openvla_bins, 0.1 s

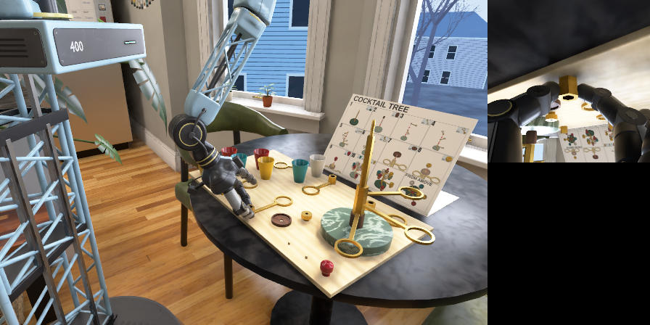R 11 125 882, 54 72 43, -6 -47 88, 18, tips 0 -22 175, 30 109 169, 0 19 177, -30 109 169. Base. Camera 513, -1 -91 -41

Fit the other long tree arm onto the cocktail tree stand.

128 127 127 128 128 128 4 128 128 128 128 126 129 128 128 128 128 126 129 128 128 128
